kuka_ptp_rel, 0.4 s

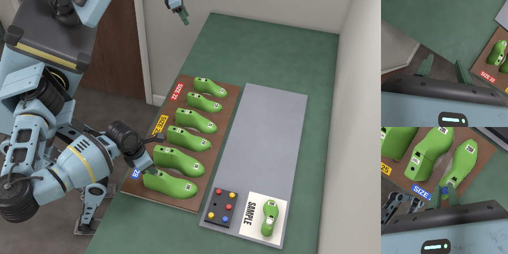R joints 140 95 -111 137 -99 71 18, 387 -368 94, 32 15 -94, 43 -90 1, 17. L joints 128 70 -84 118 -100 84 49, 519 347 188, 42 0 -91, 0 -100 0, 53. Torso joints 365. Base. Camera 483 -1098 1099, 3 67 -74, 100 -4 0

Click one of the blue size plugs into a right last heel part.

R: PTP_REL {A1 -1.16, A2 -0.15, A3 -0.75, A4 -0.32, A5 -1.26, A6 -1.44, A7 0.04}
R: GRIP(0.0)
L: PTP_REL {A1 0.04, A2 -0.21, A3 0.00, A4 -0.15, A5 0.00, A6 0.08, A7 0.04}
SET_base({forward -0.2, left 0.3, turn_left -0.02})
